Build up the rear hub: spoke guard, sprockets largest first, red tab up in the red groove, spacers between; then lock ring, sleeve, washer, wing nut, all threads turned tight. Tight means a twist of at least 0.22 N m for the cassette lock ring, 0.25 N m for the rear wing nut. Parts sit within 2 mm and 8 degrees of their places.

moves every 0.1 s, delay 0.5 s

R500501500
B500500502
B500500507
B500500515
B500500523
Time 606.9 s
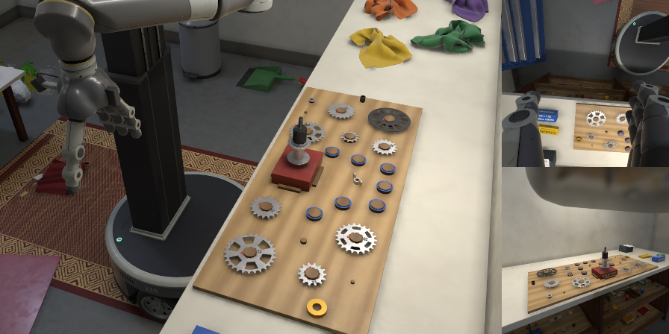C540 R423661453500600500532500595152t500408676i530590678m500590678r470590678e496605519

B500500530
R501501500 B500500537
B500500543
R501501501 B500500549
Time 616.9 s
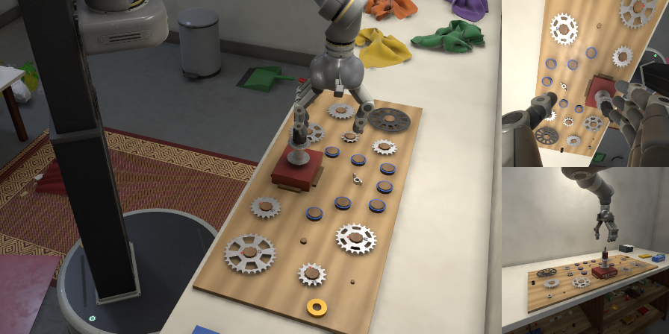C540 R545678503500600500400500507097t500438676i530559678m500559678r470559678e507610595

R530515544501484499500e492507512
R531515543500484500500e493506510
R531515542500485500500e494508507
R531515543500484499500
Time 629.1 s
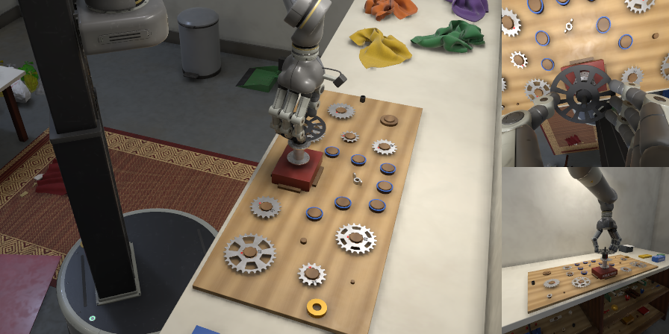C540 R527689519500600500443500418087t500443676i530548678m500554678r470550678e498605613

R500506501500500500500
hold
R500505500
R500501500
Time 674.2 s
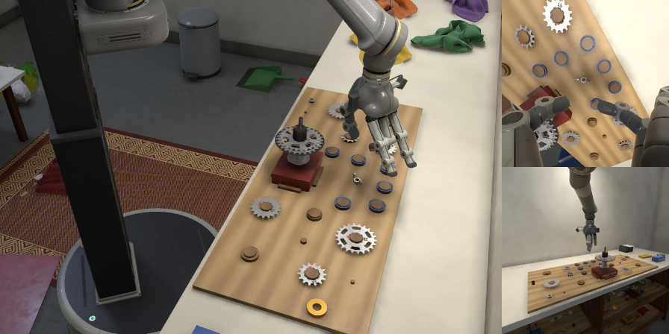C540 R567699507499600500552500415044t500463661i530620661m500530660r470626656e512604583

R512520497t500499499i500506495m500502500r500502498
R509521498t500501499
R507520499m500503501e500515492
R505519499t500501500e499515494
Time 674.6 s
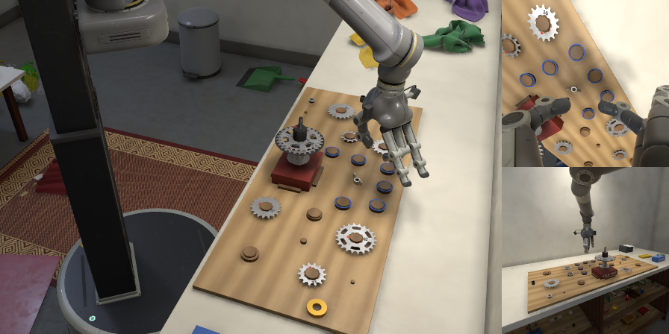C540 R574705505499600500552500415041t500464659i530619662m500529660r470623658e513609576

R504518499r500503497
R502516499r500503497
R500515500r500503497
R500512501r500503497
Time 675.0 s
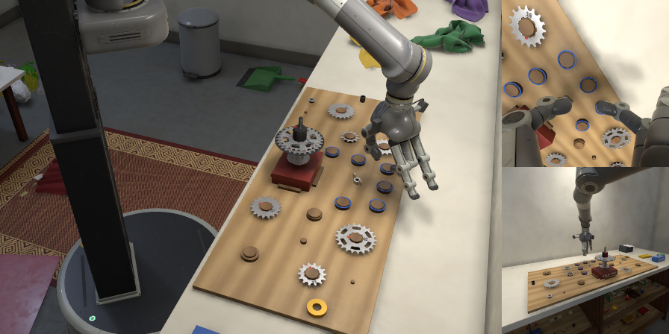C540 R579714504500600500552500415040t500466658i530624658m500529659r470621660e514616570

R501510501r500506494
R501507501
hold
hold
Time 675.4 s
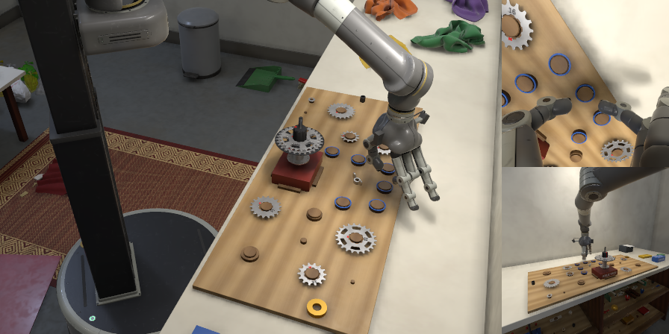C540 R581721503500600500552500415040t500467658i530624658m500531660r470619662e513620567

hold
R500501500
hold
R499501499
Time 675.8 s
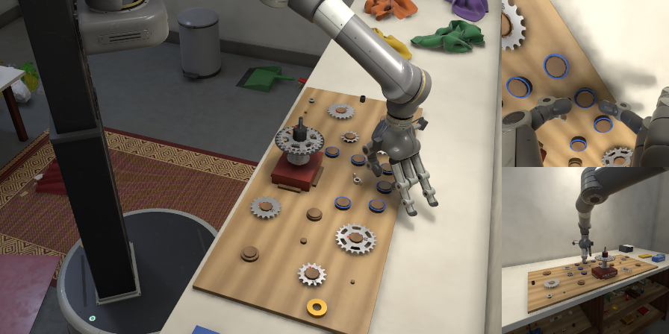C540 R581725503500600500552500415040t500467658i530624658m500531660r470618662e513622567

hold
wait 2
R500506501
R500511501
R500512500
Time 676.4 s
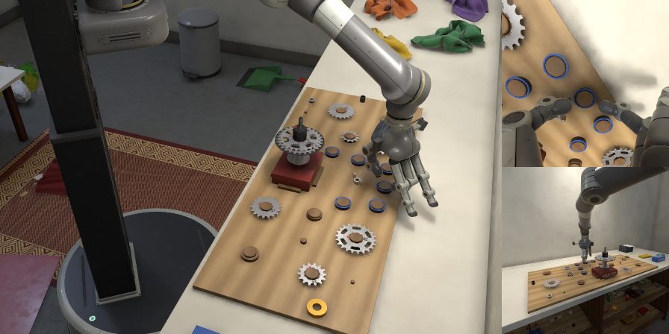C540 R581725503500600500552500415040t500467658i530624658m500531660r470619662e513622567

R500509500
hold
hold
hold
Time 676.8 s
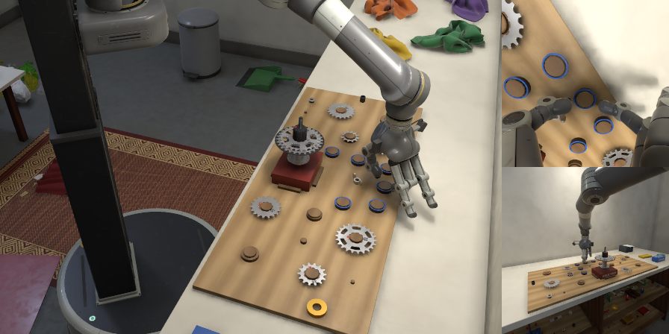C540 R581727503500600500552500415040t500467658i530624658m500531660r470619662e513623566

hold
Rt500505500m500496500
Rt500506500m500495500
Rm500495500
Rt500501500m500499500
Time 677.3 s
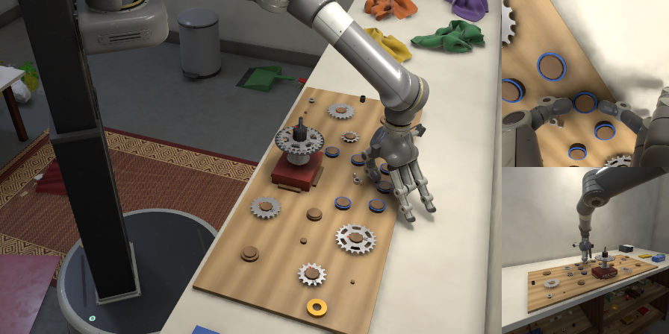C540 R581729503500600500552500415040t500467658i530624658m500531660r470619662e513624565

Ri500499500m500497498r500505495
Rt500501499i500497502m500494497r500502498
Ri500495504m500495498r500500499
Rt500502499i500497502m500495499r500499501
R500501500i500499500
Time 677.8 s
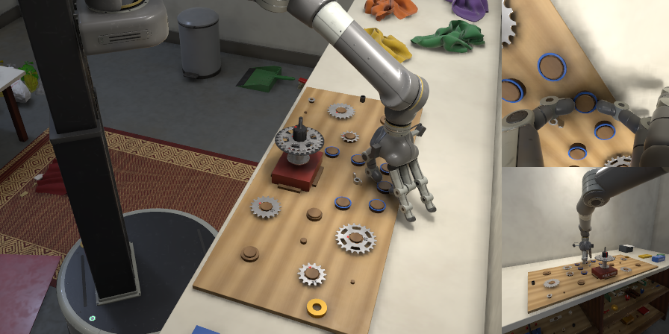C540 R581729503500600500552500415033t500471658i530624658m500528661r470619662e513624565

R500499501t500503499i500501499r500501499
R500498501
R501495501i500504497
R499491500r500498502
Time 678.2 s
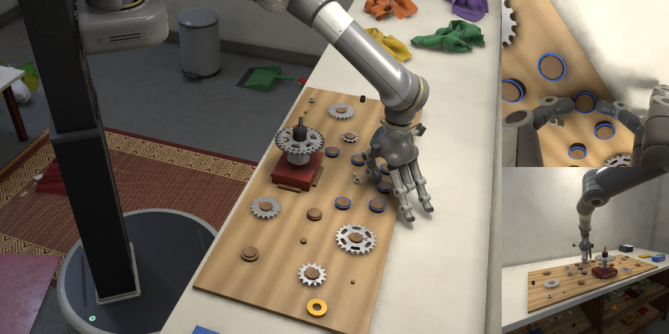C540 R581729503500600500552500415032t500471658i530615665m500526659r470615665e513624565

R493484502r500496503e501490513
R485476505e499483525
R475469509r500499500e498475533
R467466511r500499500e496471536
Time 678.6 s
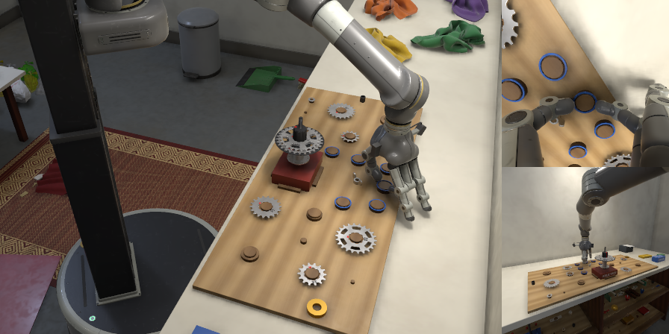C540 R581727503500600500552500415032t500471658i530612668m500526660r470616664e513623566

R463466512
R462466513r500496502
R462466513
R462466512e489468526
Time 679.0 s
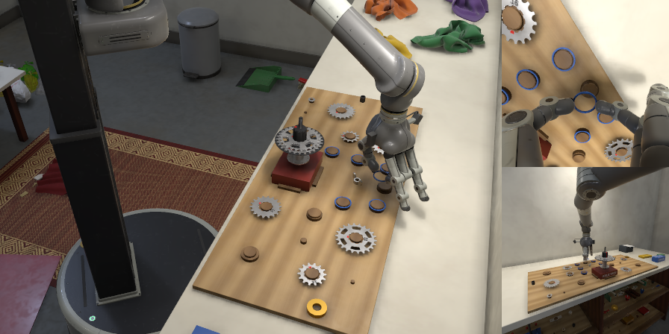C540 R574717505501600500552499415032t500471658i530613667m500526660r470612667e513615576

R461467512e488471524
R461468512e486469523
R462469512e485470521
R462474512
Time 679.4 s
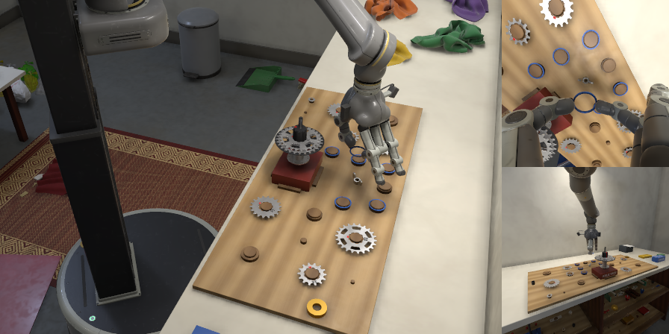C540 R558701510502600500552499415032t500471658i530613667m500526660r470609668e509601591

R467484511
R473496509
R482511506
R489523504
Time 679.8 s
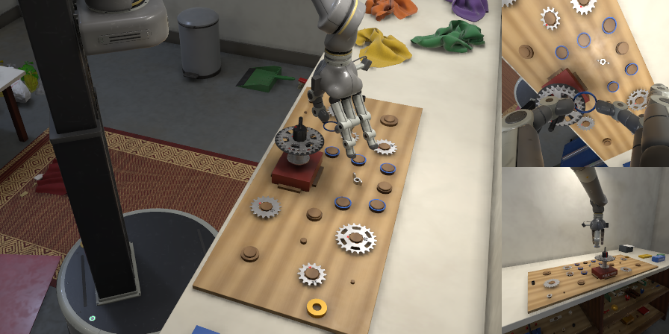C540 R541686515502600499552499415032t500471658i530613667m500526660r470608669e503587602

R494526502e504516499
R498523500e504517499
R500513500e502510500
hold
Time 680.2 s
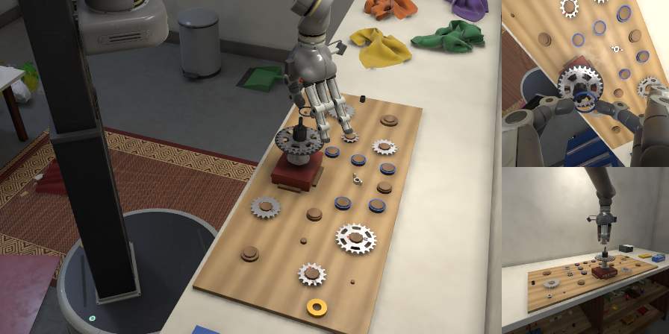C540 R528684519501600500552499415032t500471658i530613667m500526660r470608669e498582608

R500501501
hold
hold
hold
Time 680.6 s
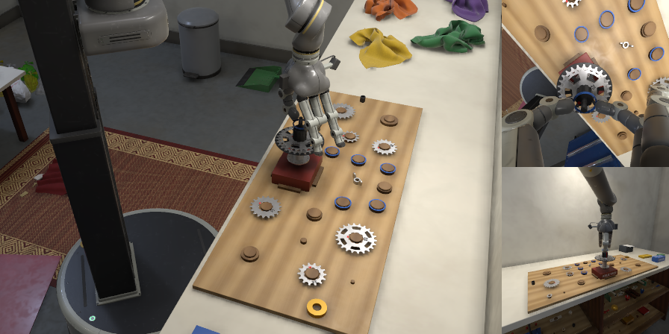C540 R527693519500600500552500415032t500471658i530613667m500526660r470608669e500589608

R500502501
R499504501
R499505501
R500505501
R500505500
R500506500
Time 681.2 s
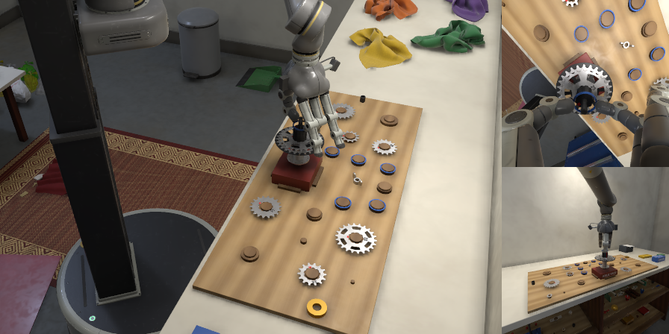C540 R527693520500600500552500415032t500471658i530613667m500526660r470608669e500589608

hold
hold
hold
hold
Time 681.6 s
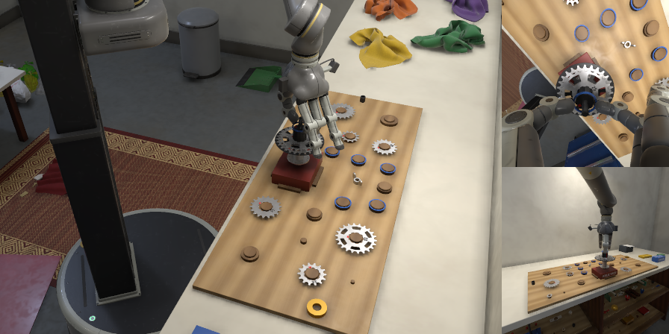C540 R527694520500600500552500415032t500471658i530613667m500526660r470608669e500590608

R500507501
R500513501
R501514500
R500512500
R500510500
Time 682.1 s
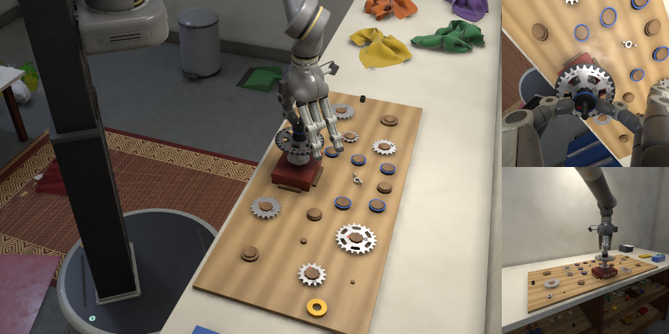C540 R527695520500600500552500415032t500471658i530613667m500526660r470608669e500590608

R500507500t500504498i500502498m500495499r500499501
Ri500501499m500494498r500497502
Ri500500499m500495499r500496503
Ri500503498r500498501
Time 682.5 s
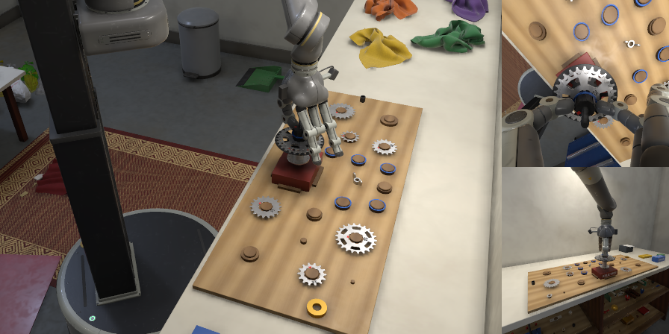C540 R527700520500600500552500415032t500471658i530613667m500526660r470608669e501594607

Ri500505496r500501500
Rt500503499i500505497m500497499
Rt500501500i500500501m500499500r500501500
R500501501t500499500i500498501m500501500r500498501
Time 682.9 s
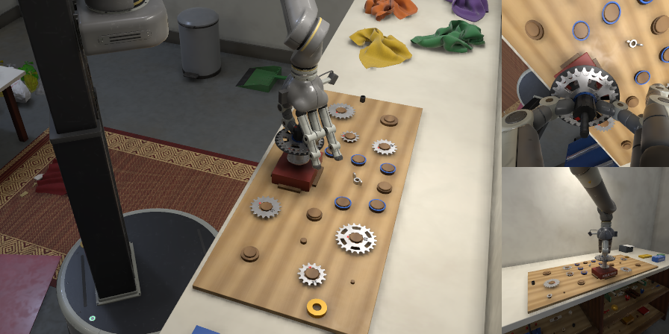C540 R527702520500600500552500415032t500471658i530610669m500526660r470607670e501595607

R500499501t500497500i500497502m500502500
R500496500t500496500m500504500r500499500
R500488500t500495500m500505500e498493502
R500482500t500494500i500508494m500507500r500510494
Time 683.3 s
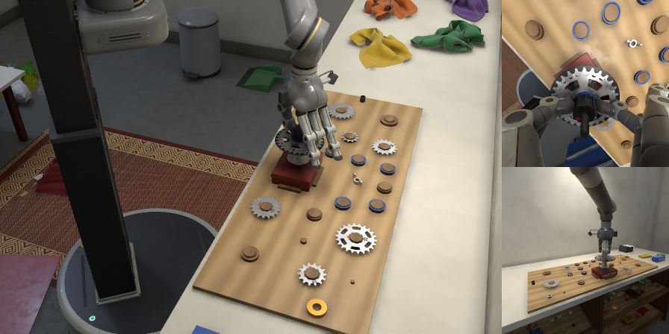C540 R527702520500600500552500415032t500471658i530612668m500526660r470607670e501595607

R500488501i500514490m500505500r500514491
Ri500511492r500515490
R501501500i500510493r500510492
Ri500511491r500506495
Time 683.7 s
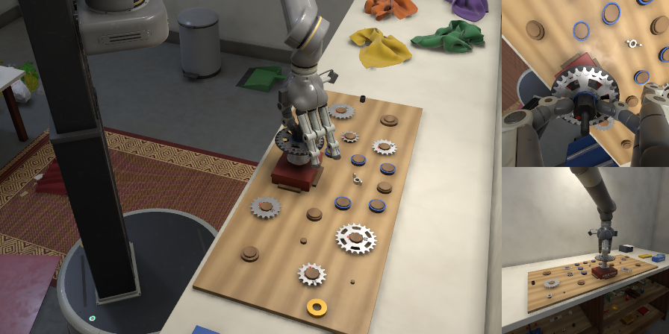C540 R527700520500600500552500415037t500468658i530606672m500529660r470605671e501593608

Rt500499501i500505496
Rt500494507i500498501m500506506r500498501
Rt500477518i500487509m500524516r500489508
Rt500459520i500476515m500544519r500476516
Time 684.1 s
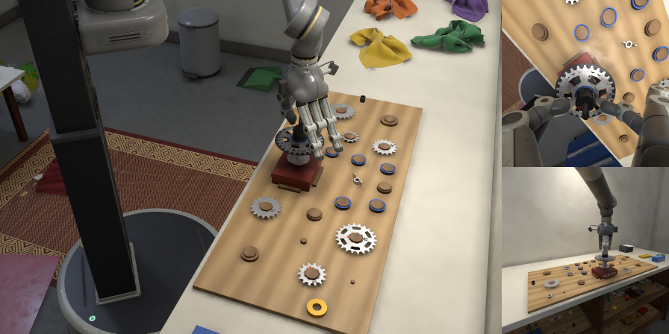C540 R527696520500600500552500415047t500464657i530614666m500534660r470620662e500591608

Rt500452512i500475514m500548512r500474516
Rt500465503m500532503r500478512
hold
Rt500492498m500504499
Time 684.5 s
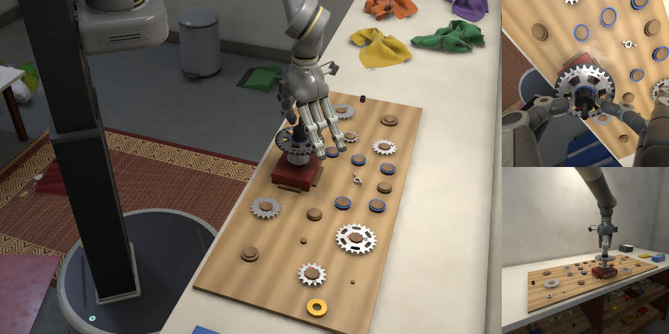C540 R527696520500600500552500415054t500460661i530618663m500538663r470621660e500591608

hold
R500500501t500502499i500495500m500497499r500495500
R500497501t500511500i500487500m500489500r500487500
R500492500m500489500
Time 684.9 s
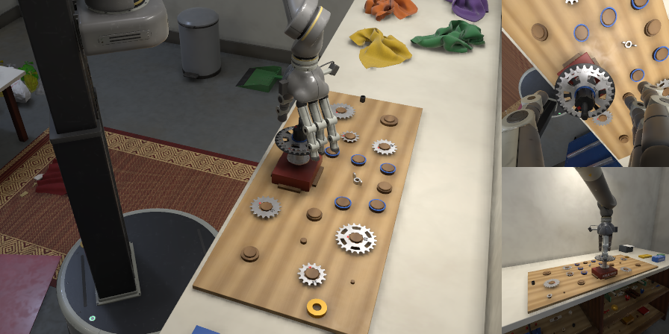C540 R527696520500600500552500415152t500412677i530593677m500588679r470594677e500591608

R500484499500498500500t500510499i500490499m500489499r500489499
R501476498500497500500t500508499i500490499m500490499r500489499
R503471495500497500500t500507500i500489500m500489500r500488500e497480498
R505471491500497500500t500506499i500488500m500488500r500488500
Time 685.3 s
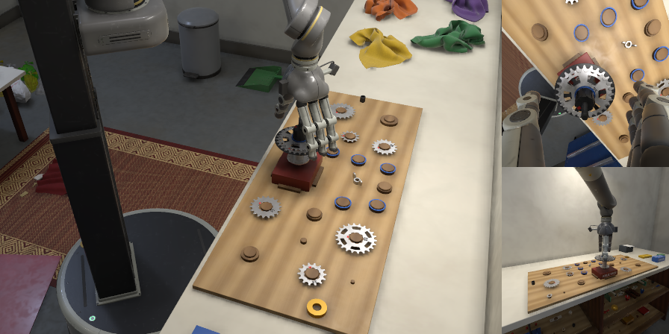C540 R527695520500600500552500415152t500410677i530588679m500587679r470588678e500590608

R507477486500498501500t500507499i500488500m500488500r500487500
R509484482500498501500t500507499i500488500m500488500r500488500
R511492477500497500500t500508500i500488500m500488500r500488500
R513499473500497500500t500509500i500488500m500488500r500488500e514501473
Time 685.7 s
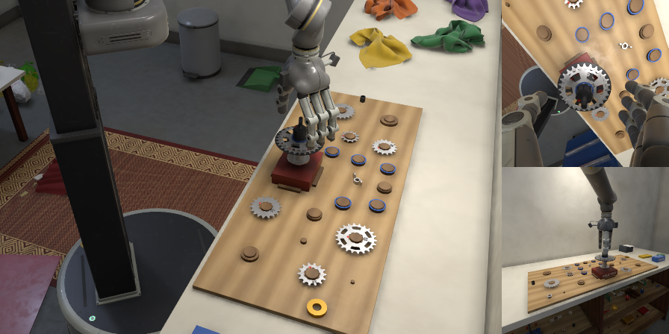C540 R527686519501600500555500416127t500422676i530573678m500572678r470572678e499583607

R515507469500497500500t500510500i500490500m500490500r500495500e516508471
R517512467500497500500t500511500i500495500m500495500r500495500e517512467
R517515466500497500500t500511500i500496500m500497500r500497500e516515466
R516516466499497499500t500511500i500498500
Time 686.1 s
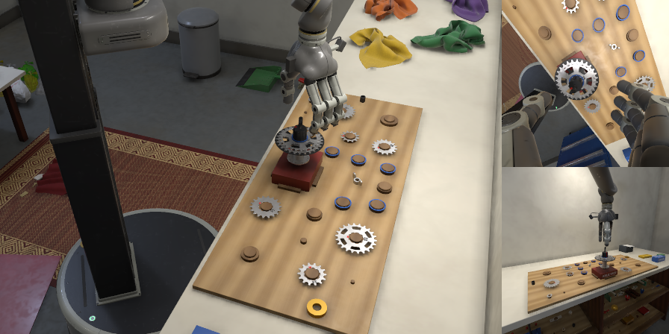C540 R531677512500600500558500418105t500430676i530559678m500559678r470558678e502577600

R516516467499497499500t500499500i500499500r500499500
R516516467t500502500i500497500m500497500r500497500
R516517467500498499500t500505500i500499500m500499500r500499500
R516518467499497499500t500505500i500499500m500499500r500499500e507518467
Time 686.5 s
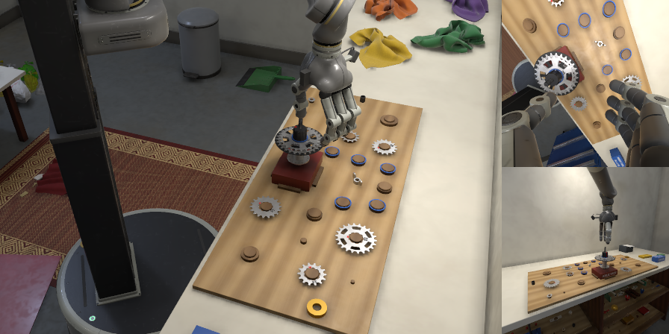C540 R538680498499600501562501421085t500440676i530549678m500548678r470549678e509582585

R516519468499497499500t500503500i500501500e505521469
R515521469499497499500t500501500i500499500e504522466
R514526472499497499500t500502500i500501500
R513530476499497499500
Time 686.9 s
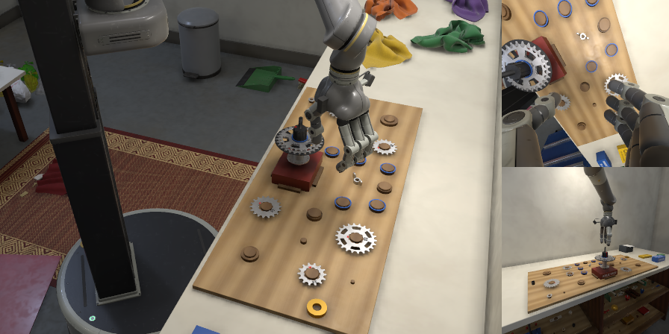C540 R545686483499600500565501424079t500445676i530546678m500547678r470547678e514588569

R510534481500497498500t500502500
R508536485500497498500
R505535491499498499500e497525487
R504532497499498499500
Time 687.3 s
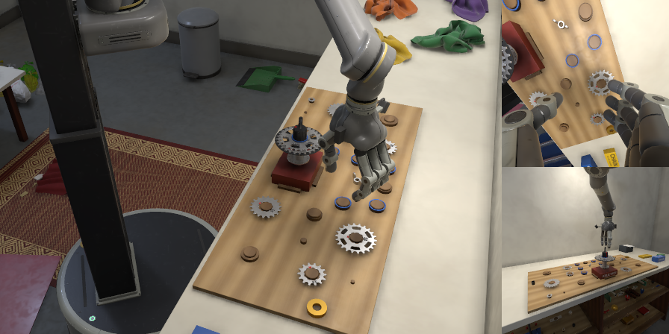C540 R551695468499600500568501427074t500449676i530546678m500546678r470546678e515599553

R503526501
R502518504
R502510506
hold
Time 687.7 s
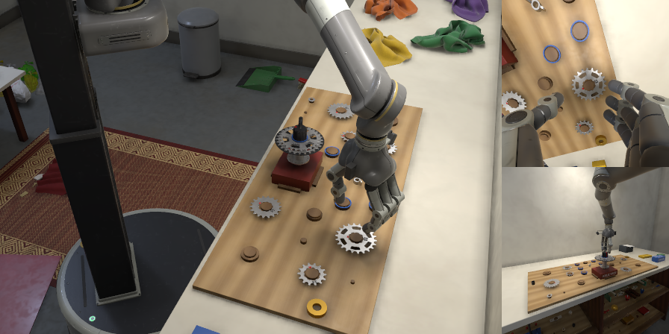C540 R555710459499600501572501430073t500450676i530547678m500546678r470546678e514609542

R500501501499500500500
hold
R500502499
R500507498
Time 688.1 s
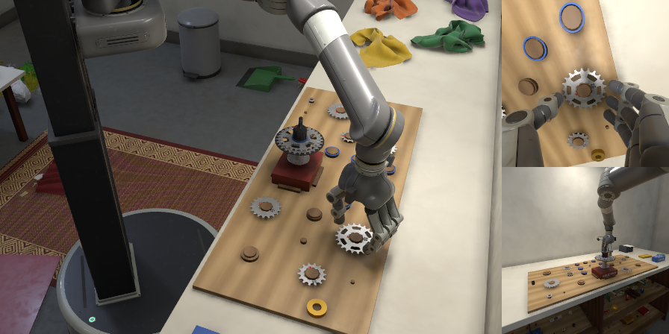C540 R556720458500600501572501431072t500450676i530547678m500546678r470546678e514614542

R500512499
R500511500
R501508500
hold
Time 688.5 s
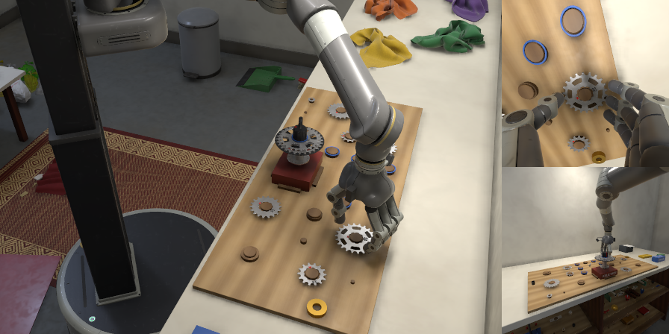C540 R556720459500600500573500431072t500450676i530547678m500546678r470546678e514614541

Rm500501500
Rt500501500
hold
Rt500504500i500496500r500496500
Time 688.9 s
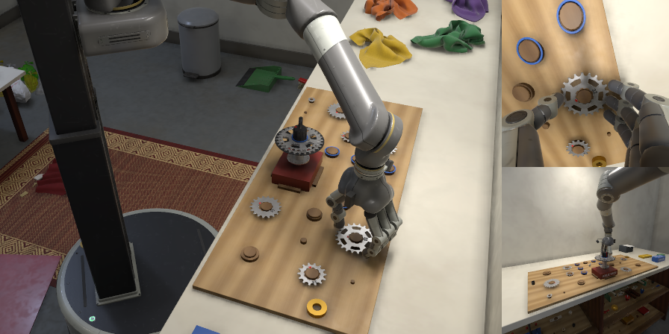C540 R556724458500600500573500431073t500450676i530547678m500546678r470546678e513617540

R501503503t500512500i500488500r500488500
hold
Rt500512500i500488500r500488500
Ri500502500r500490500
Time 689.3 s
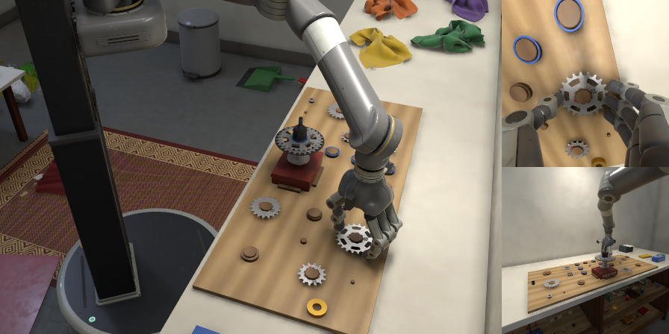C540 R556724458500600501572500431073t500450676i530547678m500547678r470546678e513616540

R500504501t500504499i500499500m500498500r500500499
Rt500509498i500497499m500495500r500499499
Rt500512497i500494499m500493499r500496498
Rr500496499
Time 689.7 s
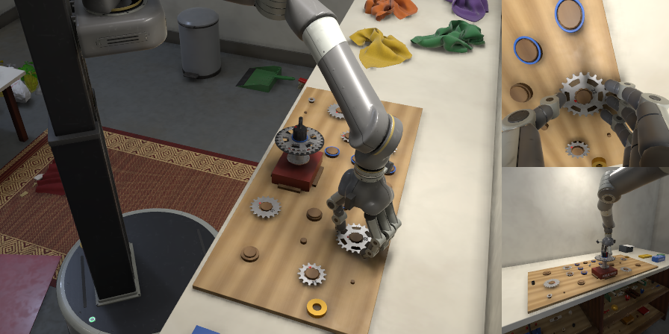C540 R556724458500600500572500431068t500457676i530538678m500548678r470537678e513616540

hold
R501503501m500496500
R501501501
R501499501
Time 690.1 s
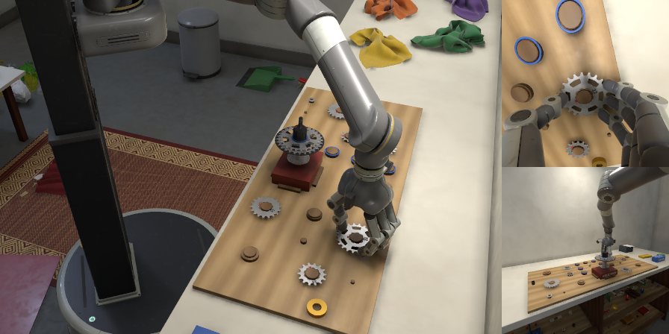C540 R556724459500600500572500431065t500458676i530538678m500546678r470536678e513616540

R500496501
R500491502
R500481505500501500500e501489506
R498472511500502500500e503483512
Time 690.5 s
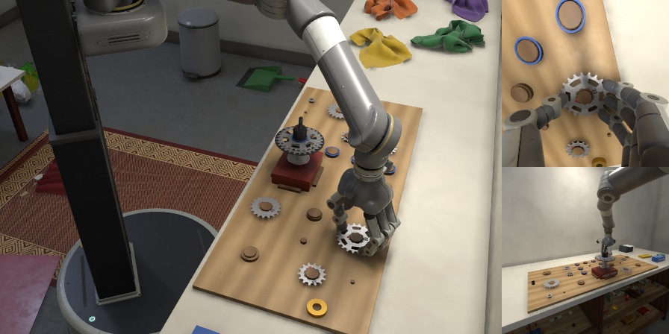C540 R556724459500600500572500431064t500458676i530538678m500545677r470536678e513616540

R493465521499502500500e505475521
R488463529499502501500e504471529
R485466534500503501500e501470532
R483469537501503501500e498472535
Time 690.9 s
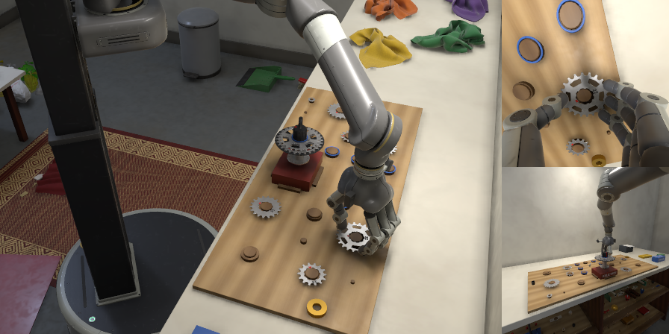C540 R556720458500600500572500431064t500458676i530538678m500545678r470536678e514613543

R481472539501503501500
R480474540
R480474539501502502500
R480474538501503502500e488476538
